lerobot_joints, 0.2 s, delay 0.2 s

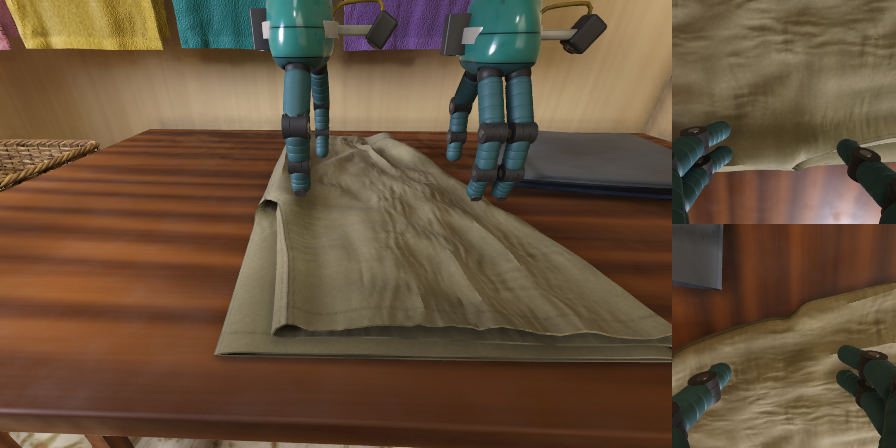R joints 102 48 -70 95 -94 90 63, 521 -84 836, 1 -1 -100, -99 -11 -1, 89, tips 0 -54 146, 12 53 147, -12 53 147. L joints 103 51 -72 101 -92 88 -102, 500 87 840, 0 0 -100, -99 -10 0, 89, tips 0 54 146, 12 -53 147, -12 -52 147. Torso joints 395. Base. Head 8 30. Camera 187 13 946, 86 12 -50, 14 -99 0
{"right_j1.pos": 102.1, "right_j2.pos": 47.8, "right_j3.pos": -70.1, "right_j4.pos": 94.9, "right_j5.pos": -94.3, "right_j6.pos": 90.2, "right_j7.pos": 62.8, "right_grip.pos": 71, "right_thumb_x.pos": 0.0, "right_thumb_y.pos": -53.8, "right_thumb_z.pos": 145.9, "right_index_x.pos": 11.5, "right_index_y.pos": 52.7, "right_index_z.pos": 146.7, "right_middle_x.pos": -11.5, "right_middle_y.pos": 52.7, "right_middle_z.pos": 146.9, "left_j1.pos": 103.2, "left_j2.pos": 51.0, "left_j3.pos": -72.1, "left_j4.pos": 100.8, "left_j5.pos": -92.3, "left_j6.pos": 88.0, "left_j7.pos": -101.7, "left_grip.pos": 71, "left_thumb_x.pos": 0.0, "left_thumb_y.pos": 53.9, "left_thumb_z.pos": 145.7, "left_index_x.pos": 11.5, "left_index_y.pos": -52.7, "left_index_z.pos": 146.5, "left_middle_x.pos": -11.5, "left_middle_y.pos": -52.3, "left_middle_z.pos": 146.7, "t1.pos": 395.2, "forward.pos": 0.0, "left.pos": 0.0, "turn_left.pos": 0.0, "pan.pos": 8.0, "tilt.pos": 30.0}

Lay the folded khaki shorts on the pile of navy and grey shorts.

{"right_j1.pos": 99.9, "right_j2.pos": 47.1, "right_j3.pos": -70.9, "right_j4.pos": 94.0, "right_j5.pos": -95.8, "right_j6.pos": 88.2, "right_j7.pos": 62.2, "right_grip.pos": 71, "right_thumb_x.pos": 0.0, "right_thumb_y.pos": -53.3, "right_thumb_z.pos": 145.9, "right_index_x.pos": 11.5, "right_index_y.pos": 52.2, "right_index_z.pos": 146.7, "right_middle_x.pos": -11.5, "right_middle_y.pos": 52.2, "right_middle_z.pos": 146.8, "left_j1.pos": 101.1, "left_j2.pos": 50.1, "left_j3.pos": -73.2, "left_j4.pos": 100.3, "left_j5.pos": -94.6, "left_j6.pos": 86.1, "left_j7.pos": -101.8, "left_grip.pos": 71, "left_thumb_x.pos": 0.0, "left_thumb_y.pos": 54.1, "left_thumb_z.pos": 145.6, "left_index_x.pos": 11.5, "left_index_y.pos": -52.2, "left_index_z.pos": 146.5, "left_middle_x.pos": -11.5, "left_middle_y.pos": -52.3, "left_middle_z.pos": 146.7, "t1.pos": 395.2, "forward.pos": 0.0, "left.pos": 0.0, "turn_left.pos": 0.0, "pan.pos": 7.9, "tilt.pos": 30.0}
